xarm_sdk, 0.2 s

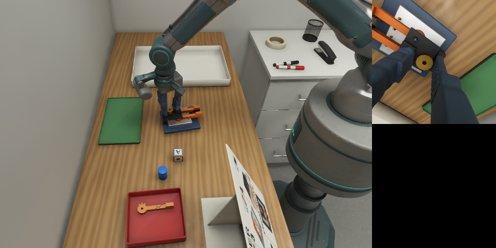R 626 178 69, 0 0 -100, 55 83 0, 33. Base. Camera 282 788 736, 27 -63 -73, -91 -42 3
arm.set_servo_cartesian([625.7, 178.5, 69.1, 179.9, 0.1, 146.3])
arm.set_gripper_position(312)
base.move(0.0, 0.0, 0.0)

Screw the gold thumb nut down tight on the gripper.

arm.set_servo_cartesian([618.5, 181.9, 68.5, 179.9, 0.1, 178.4])
